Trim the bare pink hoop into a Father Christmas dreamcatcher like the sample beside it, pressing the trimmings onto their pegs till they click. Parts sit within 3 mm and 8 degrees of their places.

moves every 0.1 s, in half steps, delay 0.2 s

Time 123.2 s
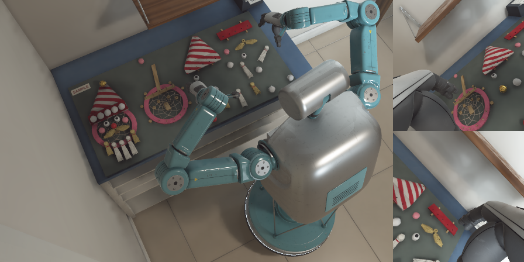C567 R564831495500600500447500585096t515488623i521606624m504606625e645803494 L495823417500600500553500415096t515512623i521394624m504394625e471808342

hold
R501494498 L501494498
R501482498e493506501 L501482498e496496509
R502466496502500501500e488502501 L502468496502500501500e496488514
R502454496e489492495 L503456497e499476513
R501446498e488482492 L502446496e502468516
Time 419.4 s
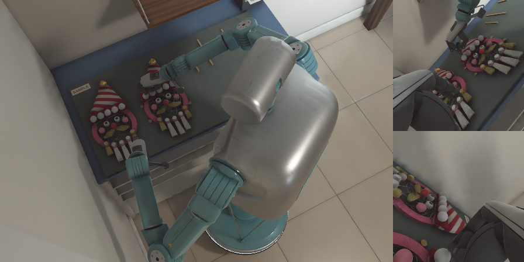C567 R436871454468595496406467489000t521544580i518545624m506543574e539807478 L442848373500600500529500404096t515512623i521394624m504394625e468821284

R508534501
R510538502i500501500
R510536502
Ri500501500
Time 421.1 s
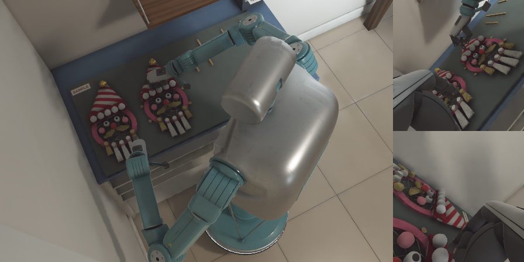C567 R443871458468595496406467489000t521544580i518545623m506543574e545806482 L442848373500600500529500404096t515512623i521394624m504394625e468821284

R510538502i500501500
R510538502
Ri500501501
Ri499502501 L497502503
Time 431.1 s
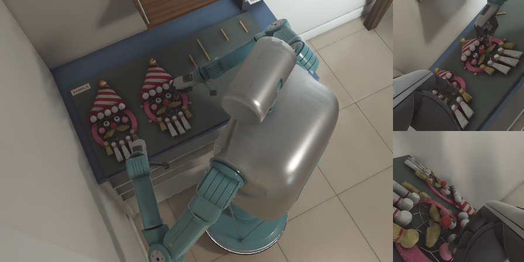C567 R469879455467594496406467489000t521544580i517547624m506543574e570814482 L442849373500600500529500404096t515512623i521394624m504394625e468821284

R457472566500508500500i500499500
R444488587500512500500i500502501
R439496593500512500500i500502501
R438500595500512500500
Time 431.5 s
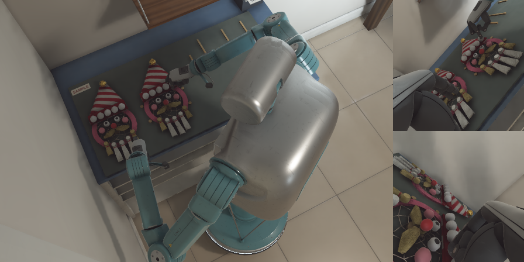C567 R464872462467595497406467492000t521544580i517546624m506543574e566808486 L442848373500600500529500404096t515512623i521394624m504394625e468821284

R437496597500512500500
R440494591500512500500
R445494585500510500500
R461500564500508500500
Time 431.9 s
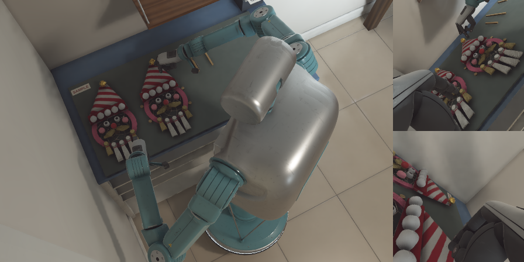C567 R451871482467595500405467500000t521544580i518548625m506543574e553801488 L442848373500600500529500404096t515512623i521394624m504394625e468821284

R475508541
R492524518503502499500
R502532505
R509536500
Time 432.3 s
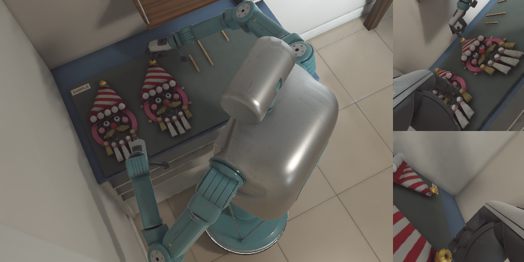C567 R442871496467594501406467505000t521544580i518548625m506543574e538793485 L442848373500600500529500404096t515512623i521394624m504394625e468821284

R510534498i500499500
R510534498
hold
hold
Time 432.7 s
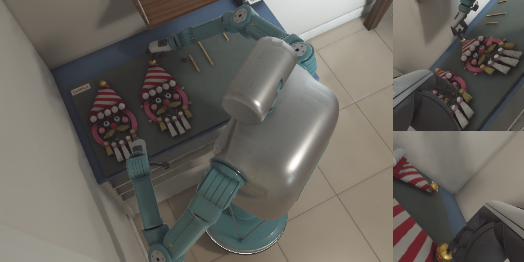C567 R442874497466594502406466505000t521544580i517549625m506543574e537796483 L442848373500600500529500404096t515512623i521394624m504394625e468821284

Ri500499500
hold
R507524499
R502506501
R504490500i500498499
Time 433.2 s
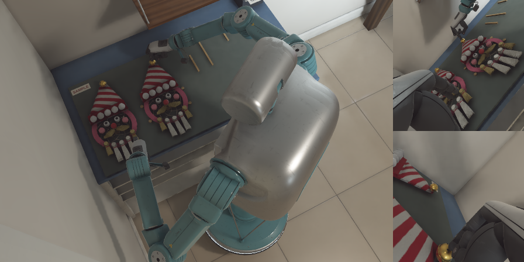C567 R442874497465594502406465505000t521544580i517549625m506543574e537796483 L442848373500600500529500404096t515512623i521394624m504394625e468821284

R514474493i500498499
R536462479500500496500
R562462460499500488500e579482539
R578468447498500484500i500499500e585480535
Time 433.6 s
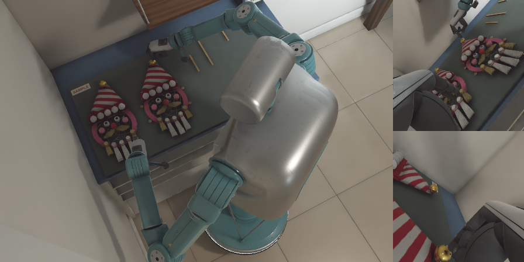C567 R444871496468595502406468505000t521544580i517547624m506543574e540794486 L442849373500600500529500404096t515512623i521394624m504394625e468821284

R588472439498500484500e581480529
R592478436499500482500i500501500e575482522
R595482435497500481500
R595486435497500481500
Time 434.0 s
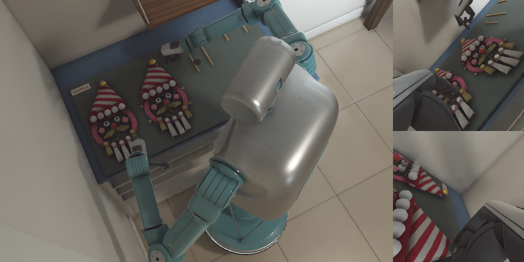C567 R461864485478597502403478506000t521544580i517547624m506543574e557791493 L442848373500600500529500404096t515512623i521394624m504394625e468821284

R595490433497500481500i500502501
R593492434497498481500i500502501
R587494438497498481500
R574498447498500484500
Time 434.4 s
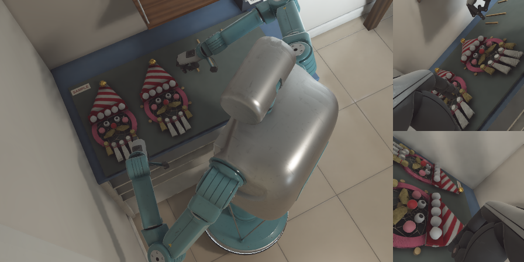C567 R481861471490599501401490506000t521544580i518546624m506543574e571788495 L442848373500600500529500404096t515512623i521394624m504394625e468821284

R555498461499500488500e522490501
R532500477
R513500490
R503502497
